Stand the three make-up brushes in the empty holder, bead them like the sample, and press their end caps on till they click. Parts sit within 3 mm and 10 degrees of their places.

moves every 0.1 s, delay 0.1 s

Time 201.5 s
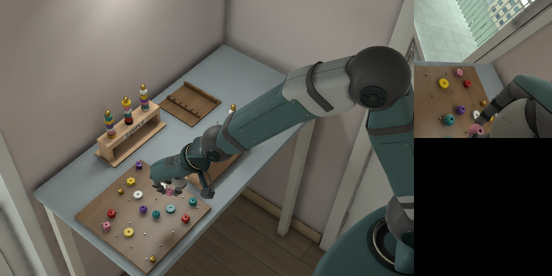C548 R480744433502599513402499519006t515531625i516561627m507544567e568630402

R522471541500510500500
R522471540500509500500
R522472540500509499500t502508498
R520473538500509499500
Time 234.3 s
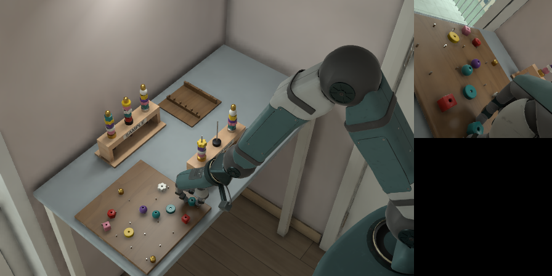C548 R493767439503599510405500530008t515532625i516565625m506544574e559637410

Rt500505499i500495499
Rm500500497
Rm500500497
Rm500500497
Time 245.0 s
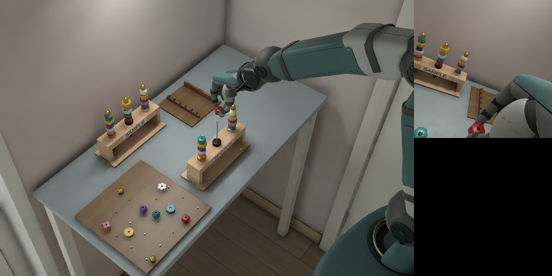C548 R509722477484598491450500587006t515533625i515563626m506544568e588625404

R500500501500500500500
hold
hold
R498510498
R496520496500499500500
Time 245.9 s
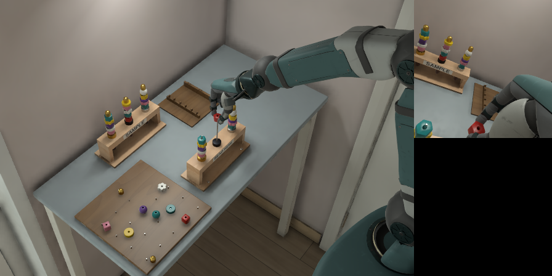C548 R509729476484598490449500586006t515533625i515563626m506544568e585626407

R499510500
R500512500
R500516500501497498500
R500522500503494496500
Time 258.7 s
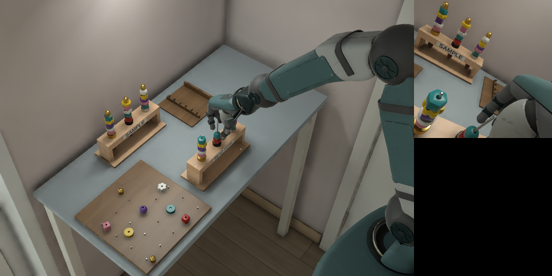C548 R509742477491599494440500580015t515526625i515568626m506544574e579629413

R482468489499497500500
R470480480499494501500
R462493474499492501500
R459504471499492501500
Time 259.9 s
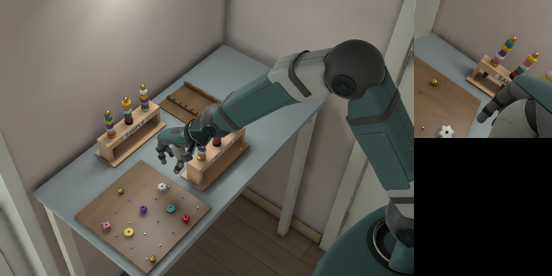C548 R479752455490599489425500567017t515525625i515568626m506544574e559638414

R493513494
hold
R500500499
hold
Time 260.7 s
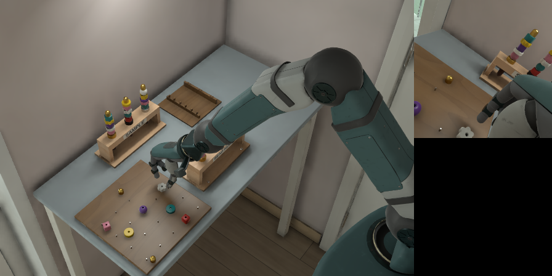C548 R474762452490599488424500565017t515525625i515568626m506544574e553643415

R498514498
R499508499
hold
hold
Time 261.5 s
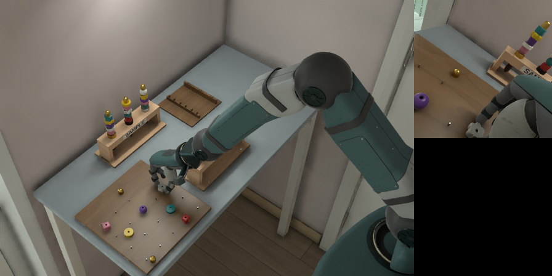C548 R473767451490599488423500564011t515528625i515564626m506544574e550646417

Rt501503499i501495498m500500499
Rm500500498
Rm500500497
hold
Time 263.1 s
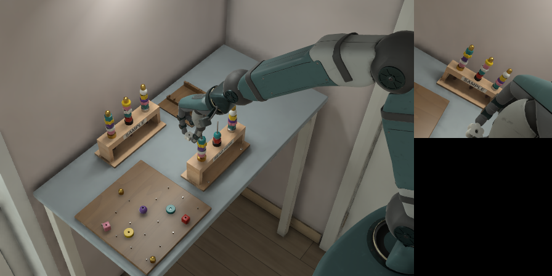C548 R492729464488599490434500575011t515527625i516562625m506544571e577628408

R541484530500511500500
R536490526500509499500
R527493521500507499500
R516497512
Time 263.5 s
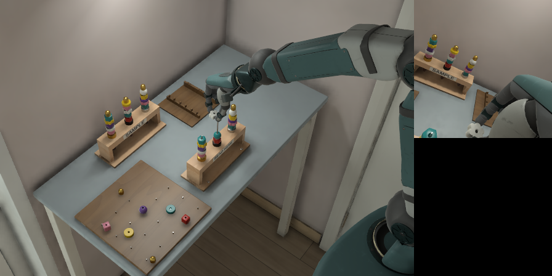C548 R507723475486599491445500584011t515527625i516562625m506544571e586625405

hold
hold
hold
R498510500
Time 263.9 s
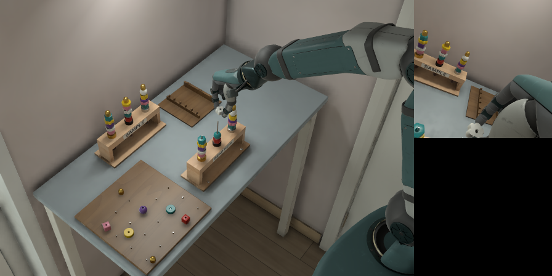C548 R510722477486599492447500585011t515527625i516562625m506544571e588625405

R495520498500499500500
R496518498
R498510499
R500507500
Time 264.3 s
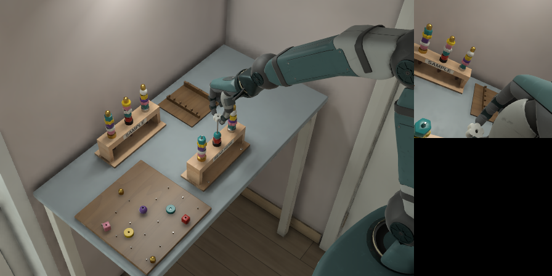C548 R508728477487599491446500584011t515527625i516562625m506544571e585626407

R500510500
R500511501499503502500
R501511501498506504500
R503512500496510507500
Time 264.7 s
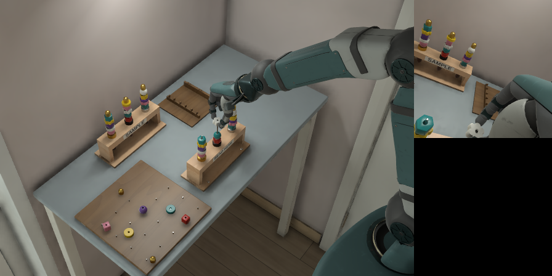C548 R508732477485598491449500586011t515527625i516562625m506544571e583627409

R503513500495514510500
R503512500495515512500
R503512501496514512500
R503512500496512511500
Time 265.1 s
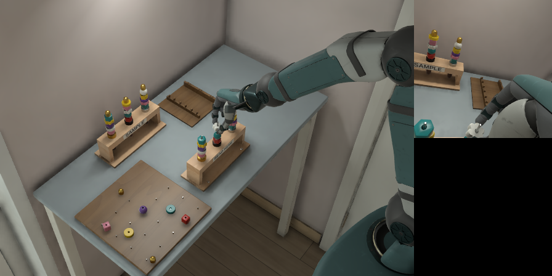C548 R509736477471595489464500593011t515527625i516562625m506544571e582627410

R502512500497510509500i500498500m500500499
R501507500499506505500t500501500i500499500
R501503500500502502500t500499500i500501500m500500501
Rt500496500i500503500m500500501
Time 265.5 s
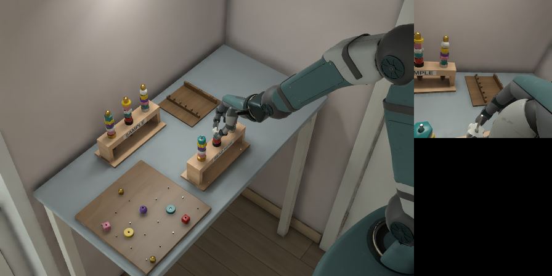C548 R509741477458590490477500597011t515527625i516563626m506544571e581628412

Rt500496500i500504500
hold
Rt500499500i500503500m500500501
Rt500501500m500500502
hold
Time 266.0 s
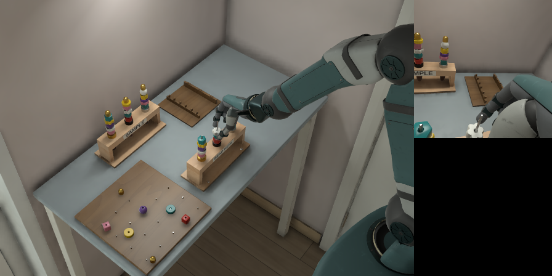C548 R509741477458590490477500597017t515524625i516568626m506544573e581628412

Ri499501500
Rm500500501
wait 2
R500489500
R499477499
R495469495501497499500
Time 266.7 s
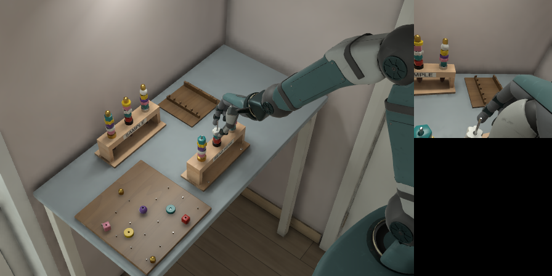C548 R509738477458590490477500597017t515525625i515569626m506544574e581628412

R488470491502492497500t500502500i500499500
R480479485504488495500
R475488480505484494500
R473496477506483493500
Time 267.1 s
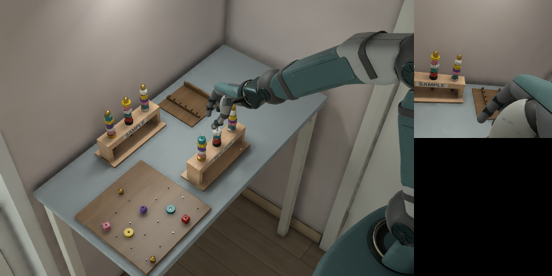C548 R504728472463592489465497594015t515526625i515568626m506544574e586625405

R471500476506482494500
R471507476506483494500
R471511476506483494500
R472515475507483495500
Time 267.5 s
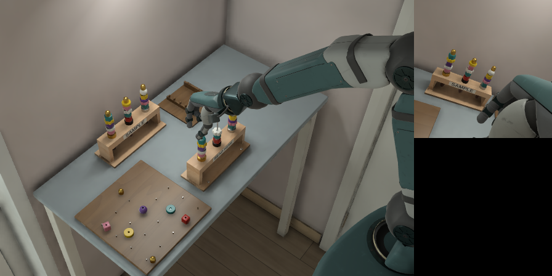C548 R493729463475596490442494581014t515526625i515568626m506544574e582626405

R472515475507482495500
R472516475507483495500
R471516475507483495500
R471517474507483495500
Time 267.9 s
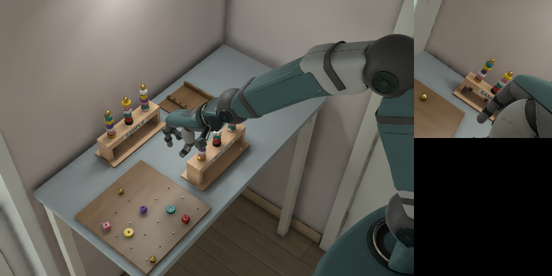C548 R482735453485599495423492563014t515526625i515568626m506544574e574629406

R472516474507483496500
R472516474508483496500
R472517474508483496500
R471517474508483496500
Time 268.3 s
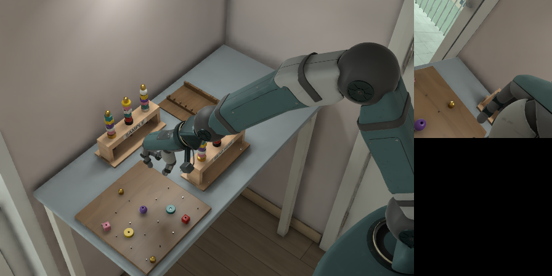C548 R471742444492600503409491541014t515526625i515568626m506544574e564633407

R471517474508483497500
R472517473508483497500
R472517473508483497500
R471517473508483497500
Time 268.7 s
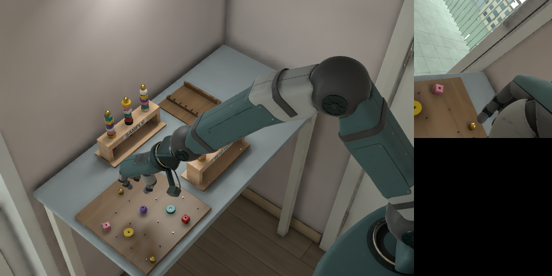C548 R459750433496599513402493517014t515526625i515568626m506544574e554639405

R471517473509483497500
R472518473509483497500
R473517473508484498500
R478514477507487499500
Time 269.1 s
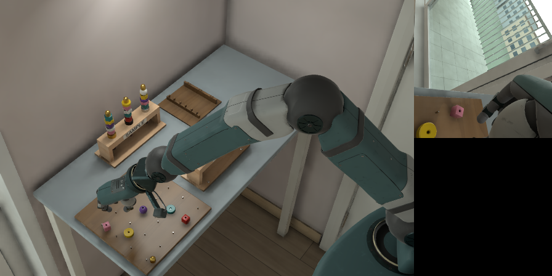C548 R449756425496597523400497494014t515526625i515568626m506544574e544647403

R484510483505490499500
R491505491503495499500
R497502496501498500500
hold
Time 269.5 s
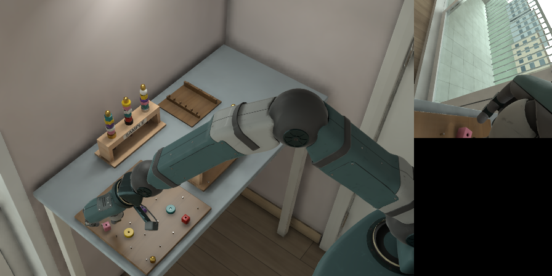C548 R441761418494595530402500479014t515526625i515568626m506544574e539652400

hold
R500506502
R500513504500501500500
R500516505
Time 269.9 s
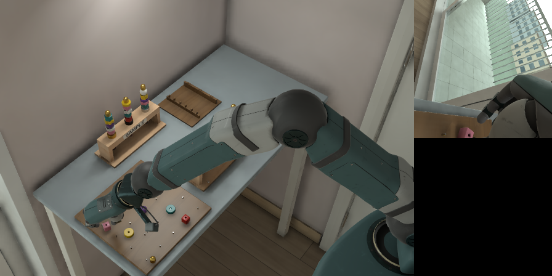C548 R441762418494595530402500479014t515526625i515568626m506544574e538653400

R499514505500501500500
R500508503
hold
hold
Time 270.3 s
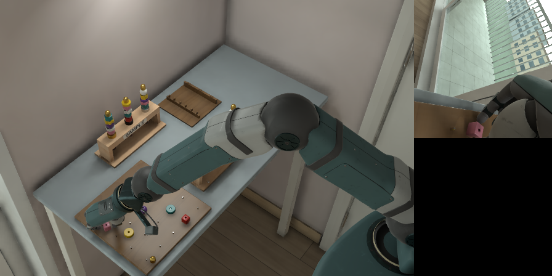C548 R441767420494595530402500480014t515526625i515568626m506544574e536656401

R500500500t500506500i500494500
hold
Ri501493500
Rt500505500i501493500
Rt500505500i501493500
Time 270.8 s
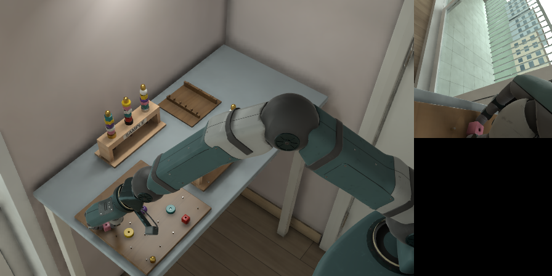C548 R441767420494595530402500480007t515532625i515563626m506544574e536656401

Rt500503499i500496499
Rt500505498i500495498m500500497
hold
Rm500500497
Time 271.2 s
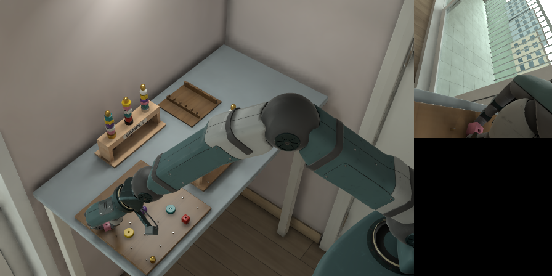C548 R441767420494595530402500480005t515532625i515560626m506544574e536656401

Rm500500497
hold
R500498500m500500497
R501489501
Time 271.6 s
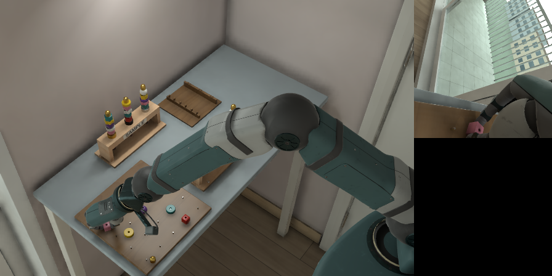C548 R441767420494595530402500480005t516533624i515560626m506544570e536656401

R504479503
R513473510500502500500
R522471518500504500500
R531472525500506500500
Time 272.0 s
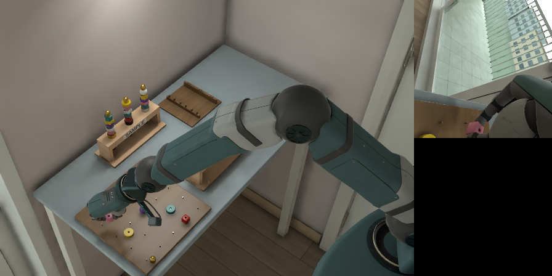C548 R445758422494595530402500482005t516533624i515560626m507544568e540651401

R535474529500507500500
R537476532500508500500
R538476532500508499500
R538476532500508499500
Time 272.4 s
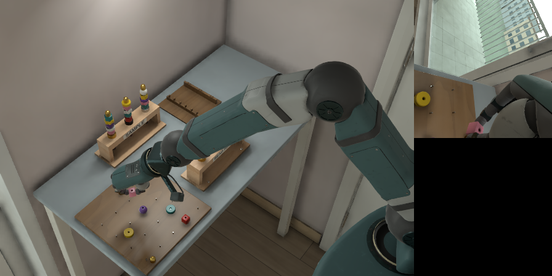C548 R459748434497595530400499492005t516533624i515560626m507544568e552641404

R538475532500508499500
R538476533500509499500
R538476533500509499500
R538476533500509500500
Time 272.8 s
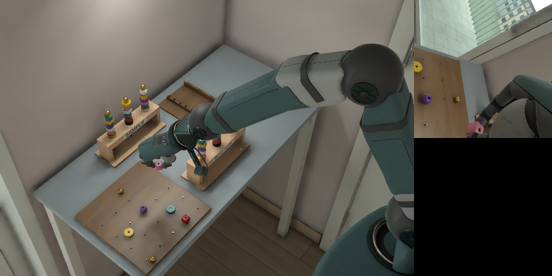C548 R475738447501595530400500504005t516533624i515560626m507544568e565633405

R538476533500509500500
R539477533500510500500
R540479533500510499500
R540484534500510499500
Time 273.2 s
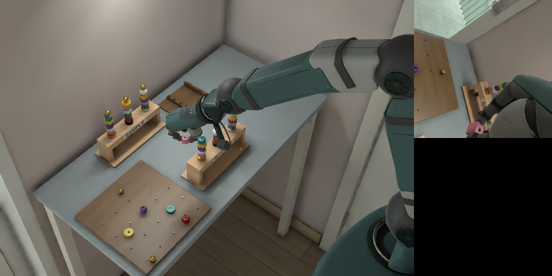C548 R490728459505595530402499518005t516533624i515560626m507544568e577627404

R539490534500511499500
R533495530500509500500
R525497522500507500500
R514499513
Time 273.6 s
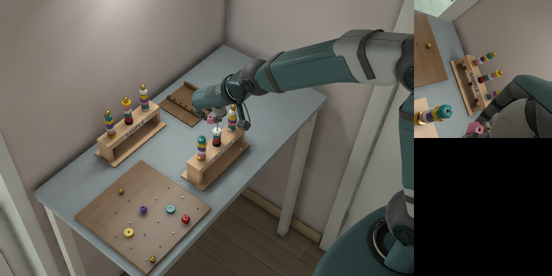C548 R505724471509595529405500531005t516533624i515560626m507544568e585625403

R506500506
R502500502
hold
R501500500500500500500
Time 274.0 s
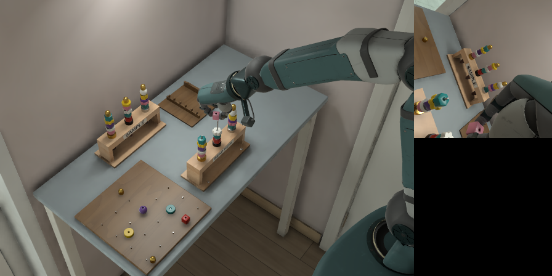C548 R507724473510595529406500533005t516533624i515560626m507544568e586625403

hold
R501504503
R503510508500502500500
R504512509
R503509505
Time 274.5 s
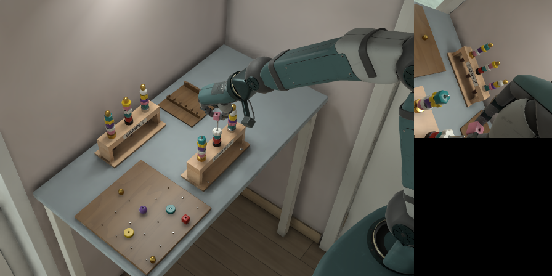C548 R508726475510595529406500534005t516533624i515560626m507544568e585625404

R501507501
R500508500
R500511501
R501512500499501500500
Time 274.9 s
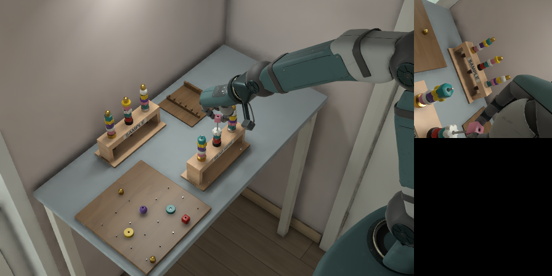C548 R508729476510595529406500535005t516533624i515560626m507544568e584626406

R500511501497504501500
R500507502493510503500
R500505502491514505500
R501504502490515506500
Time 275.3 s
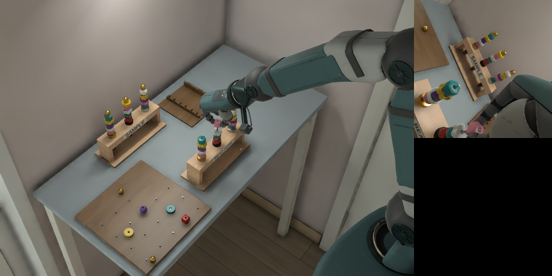C548 R508734476511597523409500541005t516533624i515560626m507544568e581627409

R501504502491515506500
R501505502491515506500
R501505502492515506500
R501505502493513506500
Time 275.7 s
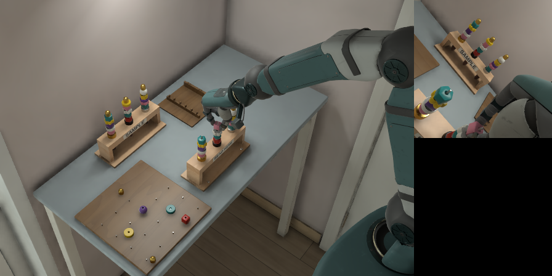C548 R508736476505600508420500560005t515533624i515560626m507544568e580628410

R501504501495509504500t500502499i501498499
Rt501500500i500501500
Rt500498500i500502500
Rt500496500i499504500
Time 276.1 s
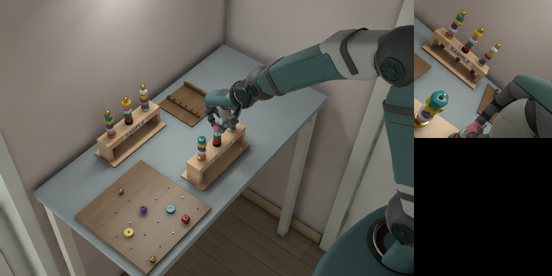C548 R508737476500600500429500570005t515532624i516561626m507544568e580628411

Rt499493500i499508500m500500502
Rt500495500i500506500m500499503
Rm500499504
Rm500499503
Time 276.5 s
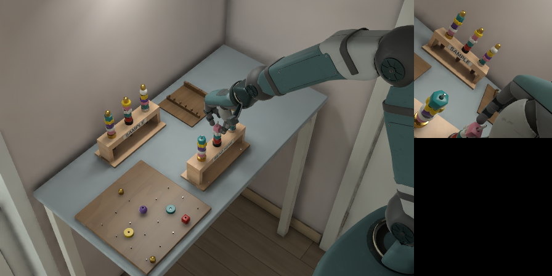C548 R508737476500600500429500570014t515526624i515567626m507544570e580628411

Rm500500502
Ri500499500m500500502
hold
Rt500501500
hold
R500495500t500499500i500501500
R500485500
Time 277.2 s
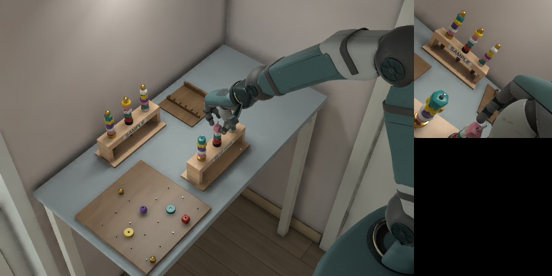C548 R508737476500600500429500570014t515526624i516567626m507543574e580628411

R496479495500499501500
R489479487500497501500
R479484477500494500500
R471491468499492500500
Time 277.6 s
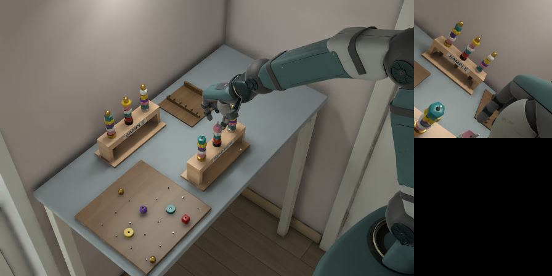C548 R506730474499600500427499569016t515525624i516568626m507543574e583627408

R466502463499491501500
R465512462499490501500
R466520463499490501500
R467524463499491501500
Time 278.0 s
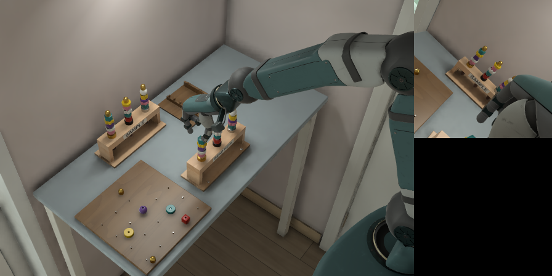C548 R494730460499600499419500559016t515525624i516568626m507543574e579627405

R468525463499491501500
R468525463499492501500
R468525464499492502500
R468526464499492502500
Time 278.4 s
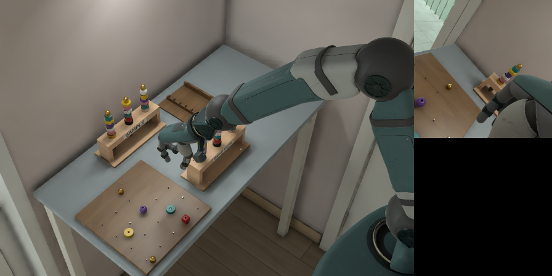C548 R481740446499600498412500548016t515525624i516568626m507543574e569631406

R468526463499492501500
R468525464499492501500
R468525464499493501500
R469525464499493501500
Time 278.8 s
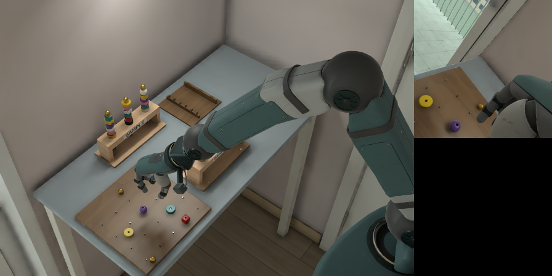C548 R468751431498600497407499538016t515525624i516568626m507543574e557637405

R473522468499494501500
R479516476499495501500
R487509485
R494504492500499501500
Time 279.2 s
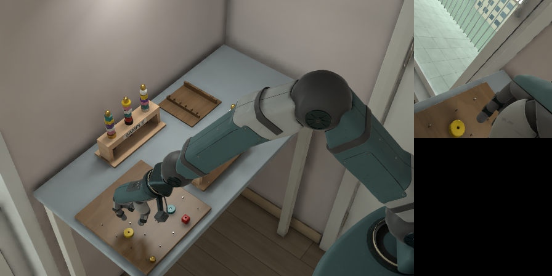C548 R457760419498600496404499529016t515525624i516568626m507543574e546645402

hold
hold
hold
R500506499500500500500
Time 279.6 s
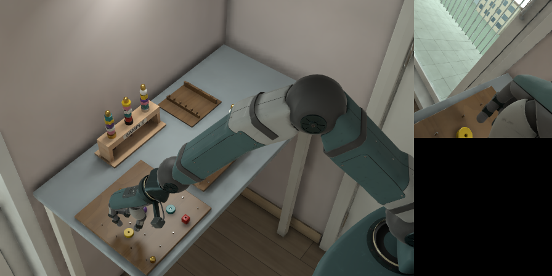C548 R455761417497600495404498528016t515525624i516568626m507543574e545646402

R500513499
R500516499
R500514499
R500508499
